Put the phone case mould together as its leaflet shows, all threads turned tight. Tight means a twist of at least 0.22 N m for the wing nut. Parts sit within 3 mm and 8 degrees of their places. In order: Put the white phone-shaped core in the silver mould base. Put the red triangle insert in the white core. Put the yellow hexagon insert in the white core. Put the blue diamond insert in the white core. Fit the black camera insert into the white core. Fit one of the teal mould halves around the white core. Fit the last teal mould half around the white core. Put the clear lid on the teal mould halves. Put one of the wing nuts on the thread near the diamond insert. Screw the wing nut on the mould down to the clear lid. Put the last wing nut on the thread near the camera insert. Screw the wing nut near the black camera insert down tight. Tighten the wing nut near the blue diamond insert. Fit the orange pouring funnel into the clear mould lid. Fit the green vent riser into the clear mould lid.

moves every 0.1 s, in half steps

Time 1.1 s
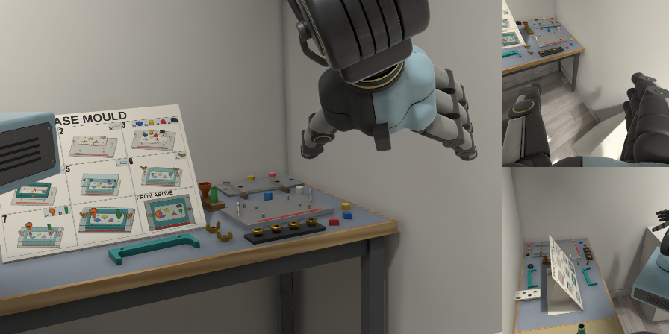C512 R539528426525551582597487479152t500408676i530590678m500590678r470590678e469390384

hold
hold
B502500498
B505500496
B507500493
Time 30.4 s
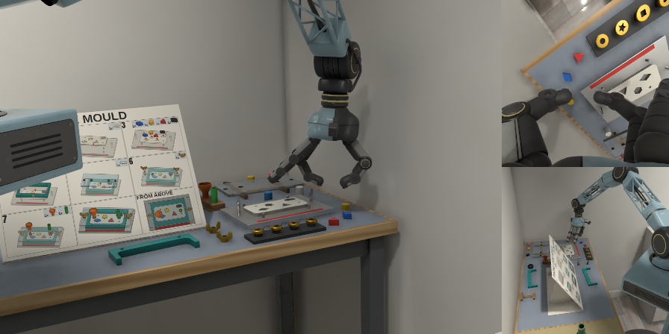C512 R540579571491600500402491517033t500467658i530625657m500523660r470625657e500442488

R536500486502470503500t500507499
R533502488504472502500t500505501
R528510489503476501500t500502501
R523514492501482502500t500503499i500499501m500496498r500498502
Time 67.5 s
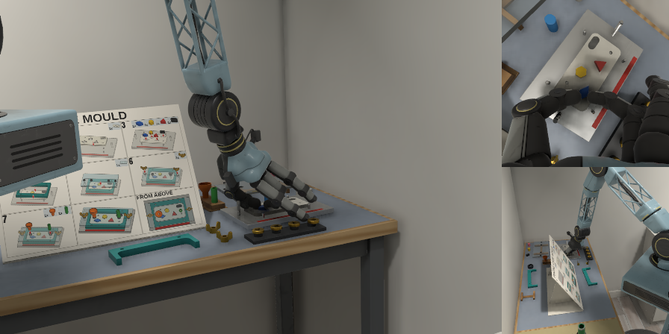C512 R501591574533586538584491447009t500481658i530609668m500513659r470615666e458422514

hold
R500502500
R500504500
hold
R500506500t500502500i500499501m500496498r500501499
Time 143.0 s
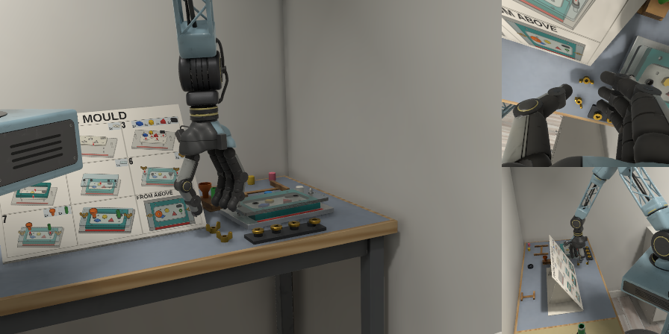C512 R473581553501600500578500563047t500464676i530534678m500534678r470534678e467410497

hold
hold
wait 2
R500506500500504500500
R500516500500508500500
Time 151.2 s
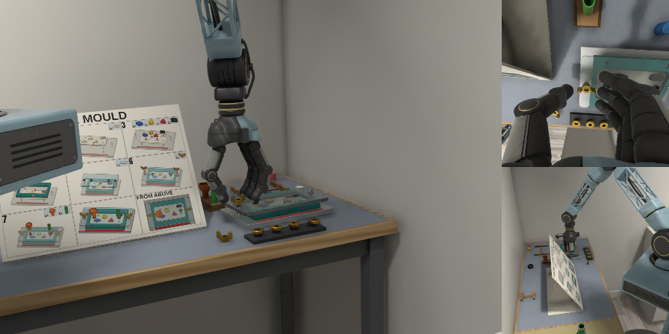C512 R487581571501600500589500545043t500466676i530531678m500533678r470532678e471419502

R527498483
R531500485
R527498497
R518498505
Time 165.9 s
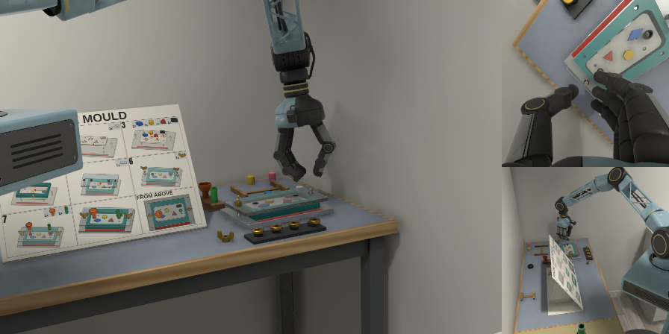C512 R529574593511599496406512531023t500476676i530522678m500522678r470523678e499451495

R501504502
hold
hold
hold
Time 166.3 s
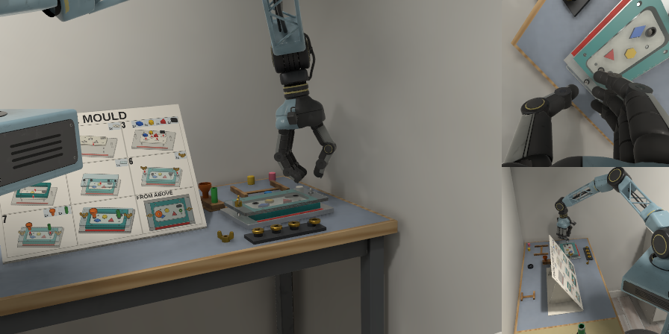C512 R529575593512599497406512531023t500476676i530522678m500522678r470523678e499451496

hold
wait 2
R492500491505498497500t500496500i500503500m500504500r500503500
R482498479510498494500t500493500i500507500m500507500r500507500
R469496463517498489500t500490500i500510500m500510500r500510500e501434454
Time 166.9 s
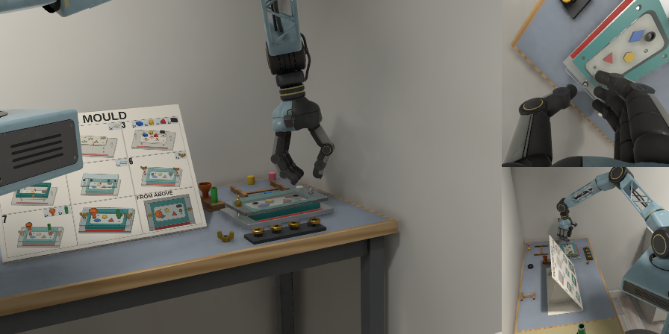C512 R527575590515599501406514531032t500471676i530527678m500527678r470527678e499447493

R460494452523500488500t500490500i500509500m500509500r500509500
R453496445525498487500i500506500
R452494443523498488500
R448496445521498489500t500499500
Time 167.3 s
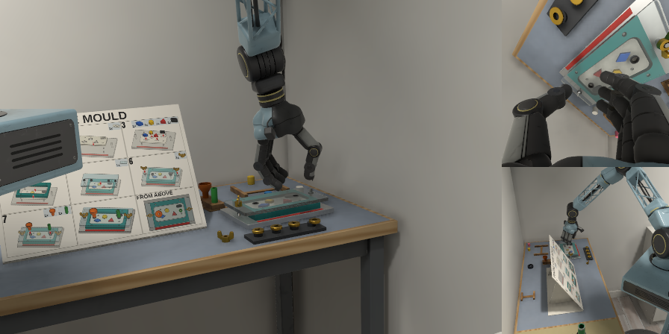C512 R518574580524596517407517532047t500463676i530534678m500534678r470534678e495429485

R450498444520498490500
R450498444516500495500e428426513
R454500446511500498500e438442511
R456502450509500499500e457458504
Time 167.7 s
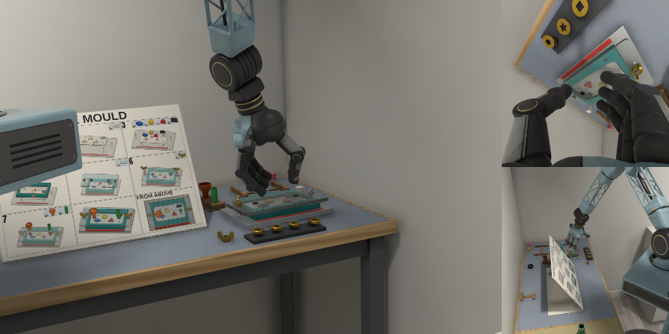C512 R509574569527592528407518534048t500463676i530534678m500534678r470534678e481414487

R453504445e478470488
R439506430499500506500e488472477
R430508421493500512500e493476474
R441510431488500515500e497482481
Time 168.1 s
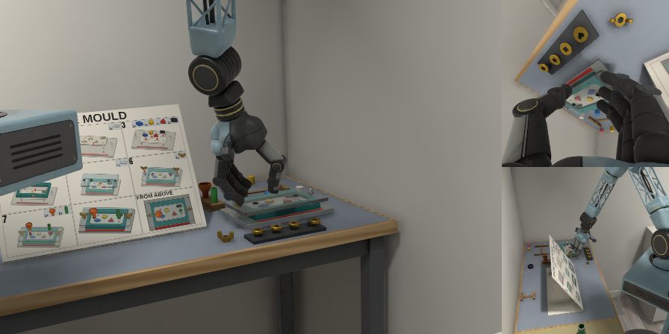C512 R496575555523593527407514533048t500463676i530534678m500534678r470534678e478408483

R454510447484500515500e510494479
R459512455482500516500e528506473
R459512455479500518500e544516465
R456512450476500522500e557528459
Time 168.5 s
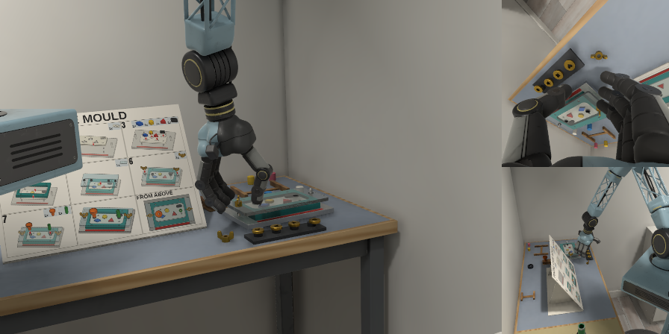C512 R488577545513598515406508532048t500463676i530534678m500534678r470534678e482408478

R454514451473500524500e556534464
R460512459478500521500e545530474
R471508473484500515500
R484504486489502509500
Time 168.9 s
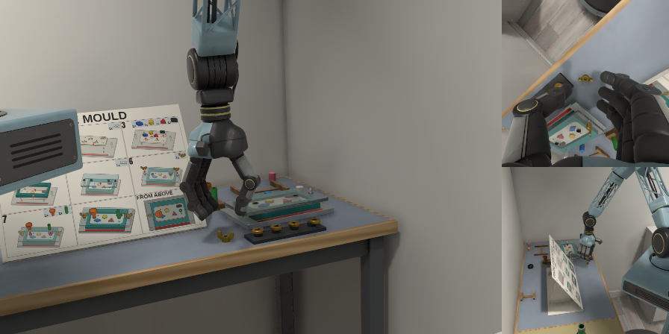C512 R480579537501600502405501531048t500463676i530534678m500534678r470534678e490413473

hold
R498500501499500503500
hold
hold
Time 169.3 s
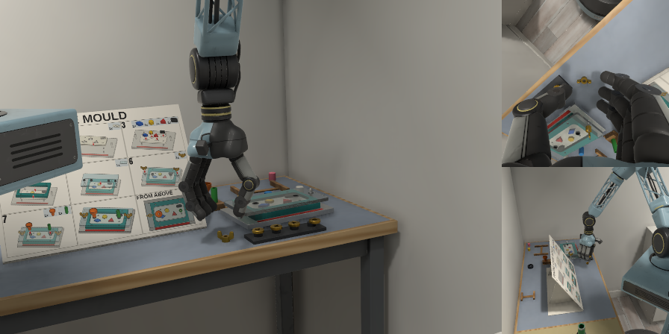C512 R480579537500600500405500532048t500463676i530534678m500534678r470534678e492414472

hold
hold
R502508499
R504518502
R505534504500498500500
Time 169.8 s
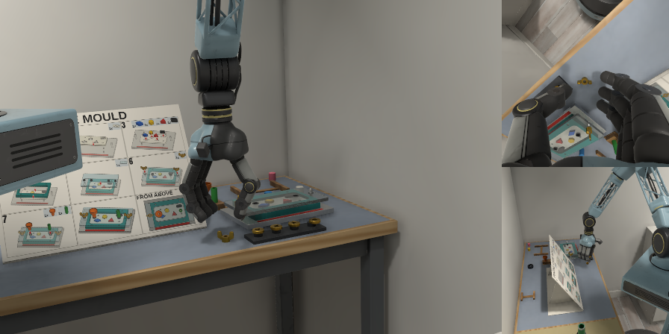C512 R481581537500600500405499532048t500463676i530534678m500534678r470534678e492415473

R504546507
R504550502499498498500
R504544502
R500530500
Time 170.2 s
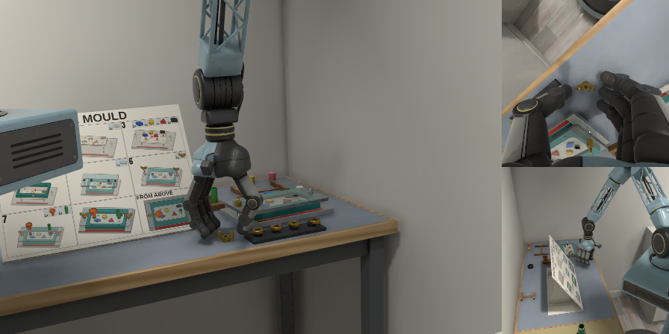C512 R481590538500600500405500530048t500463676i530534678m500534678r470534678e494422479

R500516500
hold
R500502500
hold
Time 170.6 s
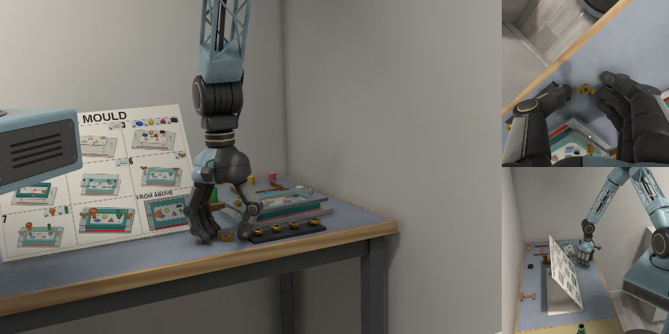C512 R481592538500600500405500530047t500464676i530534678m500534678r470534678e493423480

hold
Rt500499500
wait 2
Rt500504500i500496500m500496500r500497500
Rt500507500i500493500m500493500r500493500
Rt500511500i500490500m500490500r500490500
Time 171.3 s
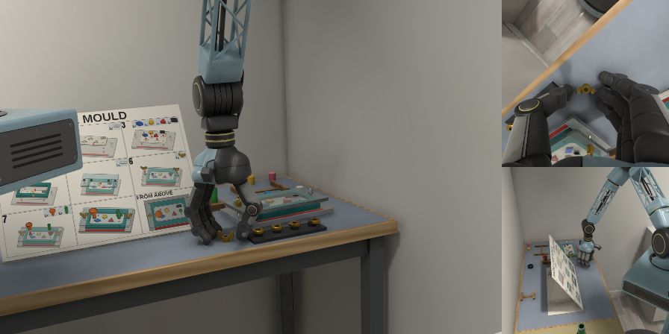C512 R481592538500600500405500530039t500468676i530530678m500530678r470530678e493423480

Rt500502500i500499500m500499500r500499500
Rt500505498i500497499m500497499r500498499
Rt500509498i500496499m500495499r500496499
Rt500512496i500493498m500492498r500493498
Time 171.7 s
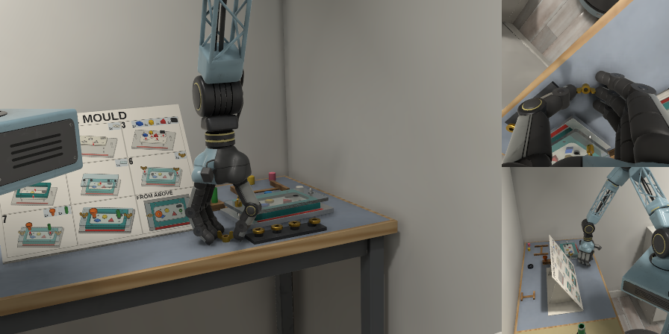C512 R481592538500600500405500530031t500473675i530525677m500528678r470525677e493423480

Rt500510497
Rm500490498
Rt500507498i500498500r500498500
R500498500m500489497
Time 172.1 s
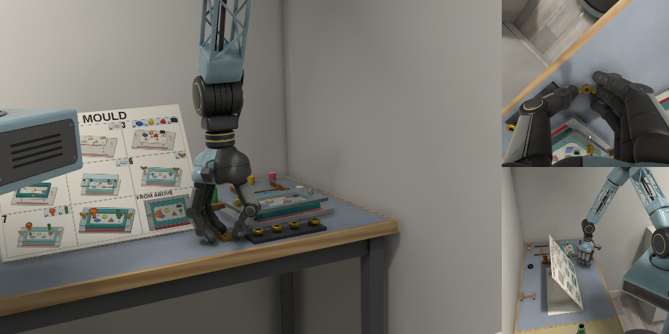C512 R481592538500600500405500530030t500475674i530520676m500529679r470521676e493423480

R500494500
R501486502i500499500m500488497
R503476505
R513468513500502500500
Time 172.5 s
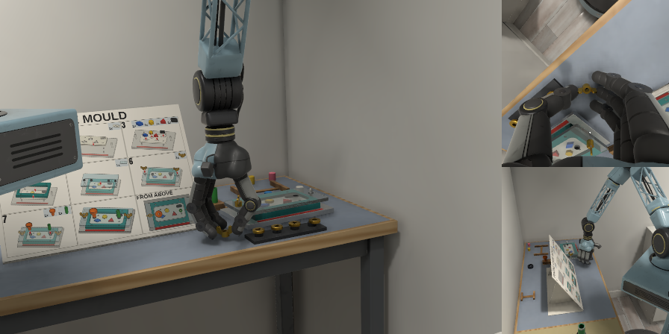C512 R482589539500600500405500530030t500475674i530519676m500529679r470520676e493421479

R527462528500504500500e513496472
R541462545501506502500
R555468560501508502500
R563474569500510500500
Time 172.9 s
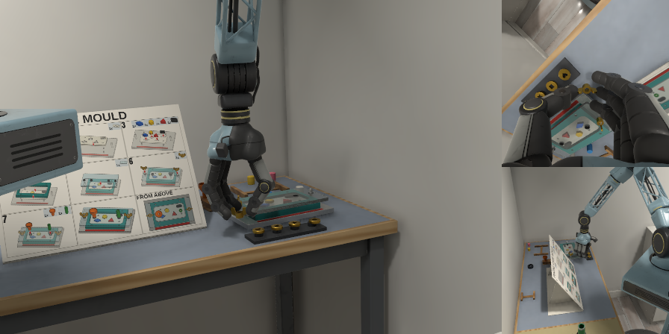C512 R489582547500600500406500534030t500475674i530519676m500529679r470520676e496422474

R565480575500510500500
R566482577500510500500
R569482577500510500500e516542518
R569484577501512497500e514542522
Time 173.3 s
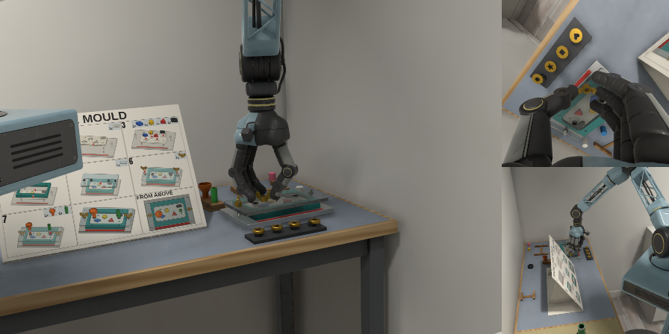C512 R504578564499600500409499542030t500475674i530519676m500529679r470520676e500430477

R567484576501512497500e512544526
R567482576502510499500e506542532
R569484574502510499500e504546536
R567488576502510499500e502550539
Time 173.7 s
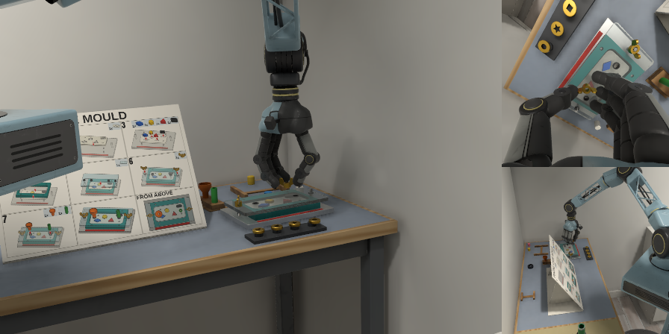C512 R516575577499600500412499548030t500475674i530519676m500529679r470520676e502439483

R565492575502510499500e501556542
R558500565501510497500e498556542
R548510552501508497500
R533514536
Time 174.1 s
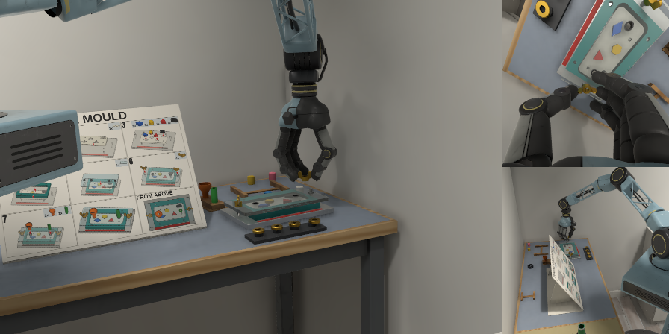C512 R529575592499600500416500554030t500475674i530519676m500529679r470520676e502451492

R517514520502502499500
R506510506
Rt500507499m500487496r500499500
hold
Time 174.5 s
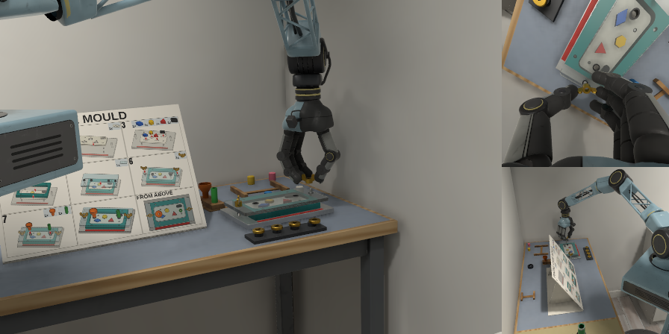C512 R530577593500600500416500554030t500475675i530519676m500528678r470520676e502455494

R500498500
hold
hold
Rt500509497i500499500r500499500
hold
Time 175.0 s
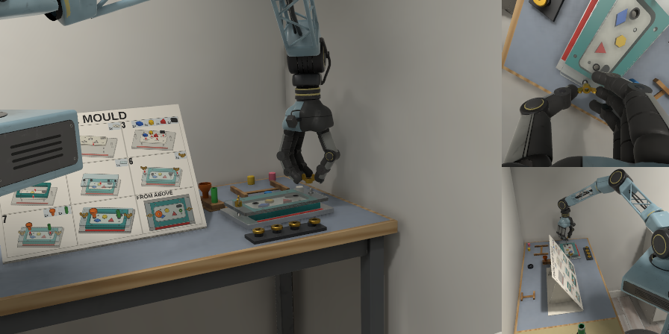C512 R530577593500600500416500554030t500475675i530519676m500528678r470519676e502454494

R500500500
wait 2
R502504499
R503506501
R504512500
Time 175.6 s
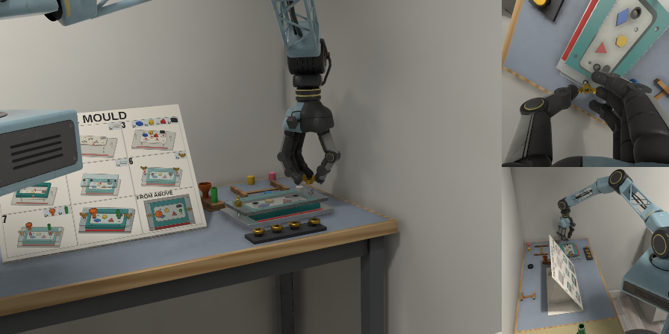C512 R531577593500600500416500554030t500475675i530518676m500528678r470519676e502455494

R503514501
R502516499
R500512500
R500508500
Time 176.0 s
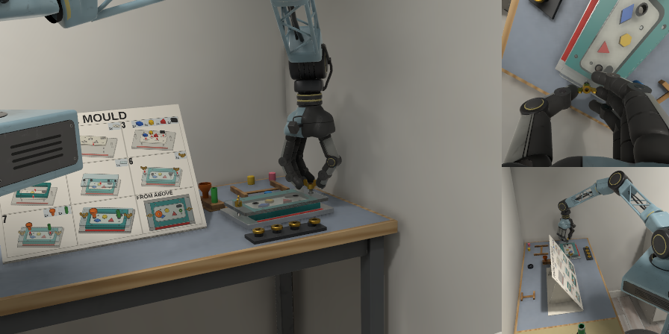C512 R531580593500600500416500554030t500475675i530518676m500528678r470519676e502457495

R500504500
hold
hold
hold
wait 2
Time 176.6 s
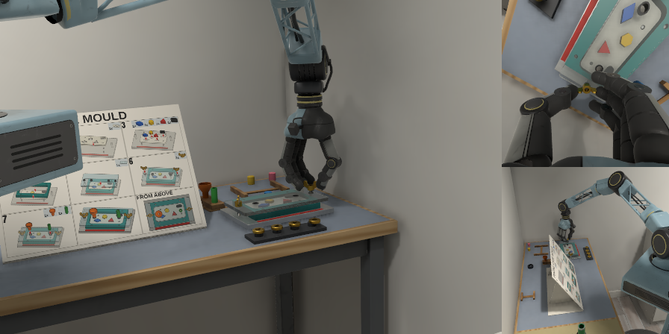C512 R531581593500600500416500554030t500475675i530518676m500528678r470519676e502457495

Rt500504499m500493498
Rt500499500m500499500
Ri500501500m500501500r500501500
Rt500499500
Ri500502500m500501500r500502500
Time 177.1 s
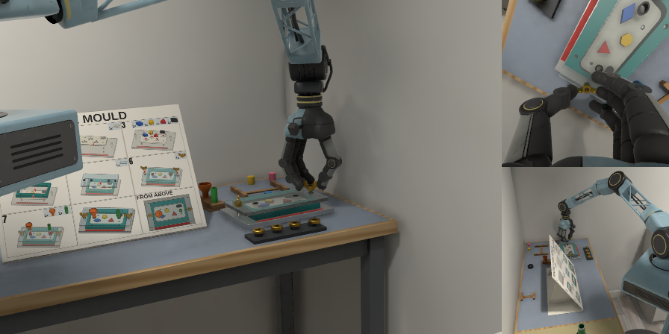C512 R531581593500600500416500554033t500474676i530519676m500530679r470519676e502457495

Rt500499500i500502500r500502500
Rt500495499i500506500m500505499r500506500
Rt500492500i500510501m500506499r500510501
Rt500494500i500510501m500504499r500509501
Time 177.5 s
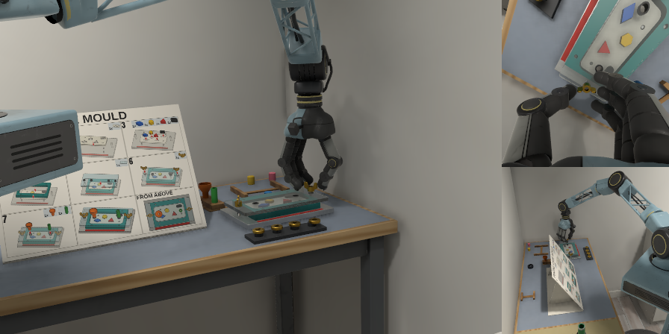C512 R531581593500600500416500554041t500470675i530525676m500534678r470525676e502457495

Ri500507501m500501500r500507501
Rm500498500r500504501
Ri500502501m500497501
R500500507
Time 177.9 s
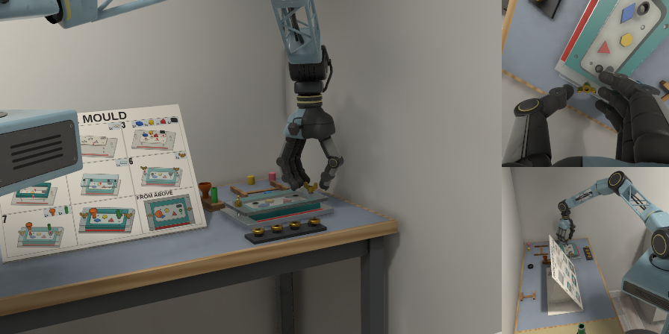C512 R531581593500600500416500554043t500467675i530532678m500533678r470532678e502457495

R501498521m500498500
R499498532
R494498532
R491498523
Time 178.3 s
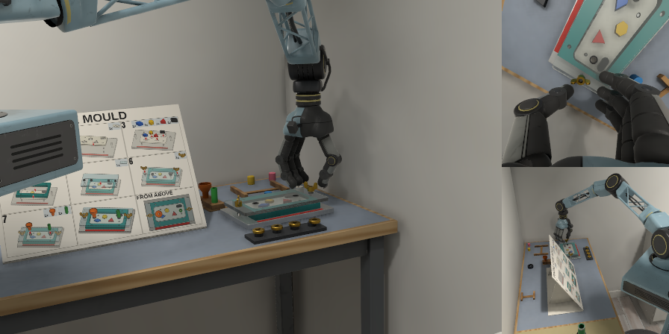C512 R531581599500600500416500554042t500467675i530532678m500532678r470532678e500460498

R486496511
R488498503
hold
hold
hold
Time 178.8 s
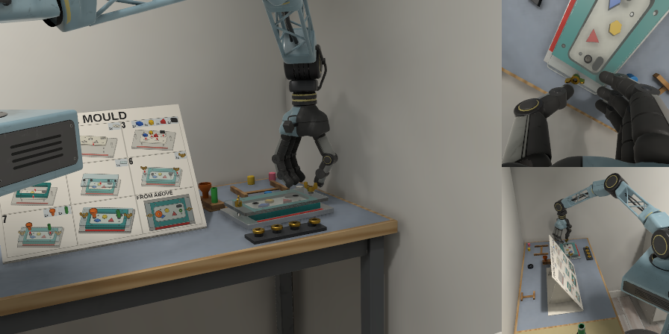C512 R529580600500600500416500554042t500467675i530532678m500532678r470532678e499460500

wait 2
R497500476
R490502454
R473500453
R452500474t500499501
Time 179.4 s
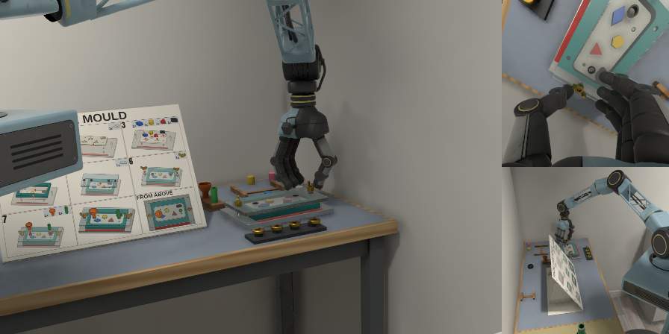C512 R527581593500600501416500554042t500466675i530532678m500532678r470532678e501455495

R443500503t500499501e491482504
R449502528e485502521
R474502548t500502500e482524535
R497500559e483538540
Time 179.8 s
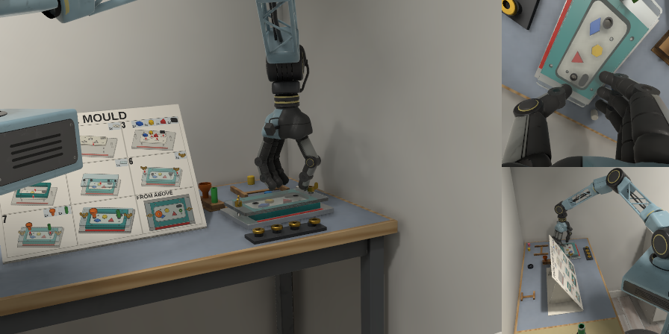C512 R518581597500600500416500554045t500463677i530532678m500532678r470532678e498453498

R525500550t500503499
R548500534t500503499
R558502501
R553502475
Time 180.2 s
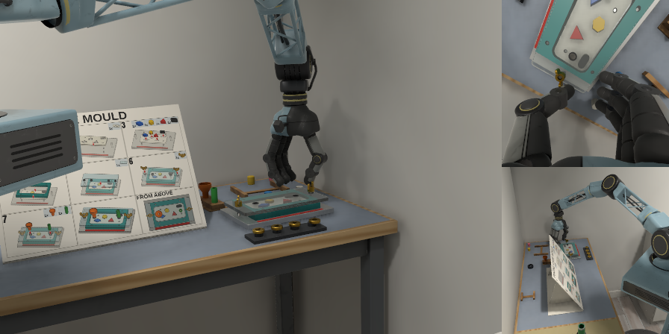C512 R523581604499600500416500554040t500468675i530532678m500532678r470532678e497461503

R532500451t500498500
R507500441t500497500
R477500449t500496501
R456500464t500496501
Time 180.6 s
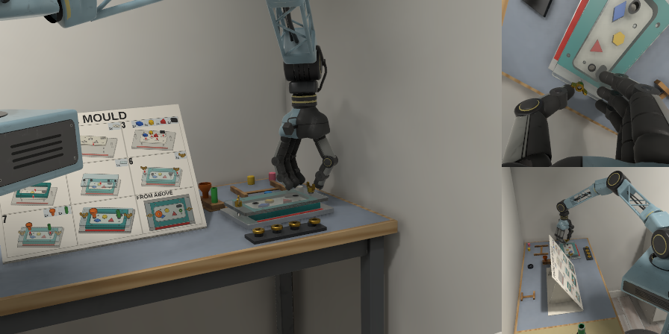C512 R528581594500600501416500554042t500467675i530532678m500532678r470532678e501456496

R444500493t500497501e493476497
R445500518
R464500544t500501500
R486500556t500503499
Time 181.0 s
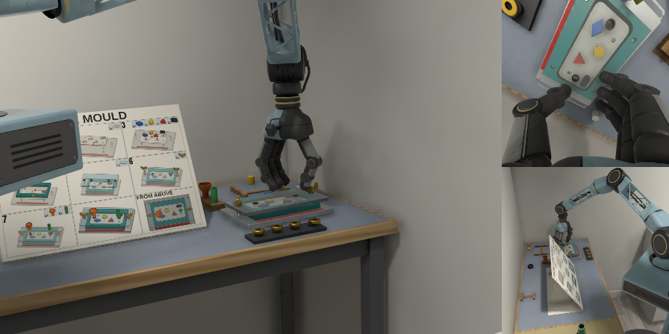C512 R518581596500600500416500554047t500462677i530532678m500532678r470532678e498453498

R516500554t500504499
R542500540t500504499
R556500514
R557502485
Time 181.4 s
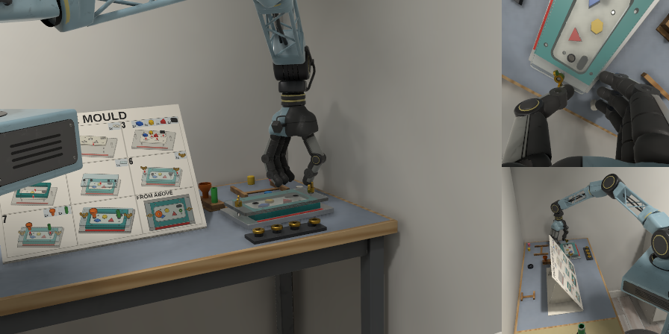C512 R524581604499600500416500554040t500468675i530532678m500532678r470532678e497461503

R540502458
R515502443
R484500446t500497501e518458458
R463498457t500496501e508458469
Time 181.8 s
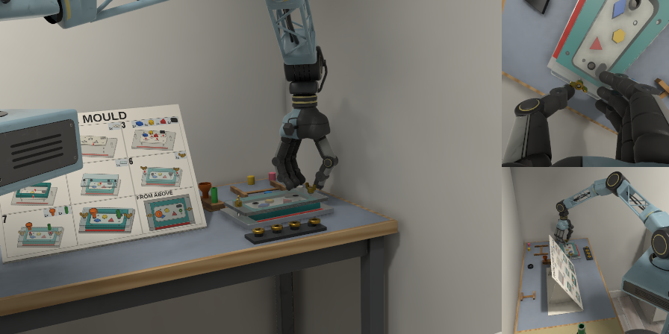C512 R528581595500600501416500554041t500468675i530532678m500532678r470532678e501457496

R446500482t500497501e496470491
R444500510e486484511
R456500538e480508532
R478500555t500502500e480526539
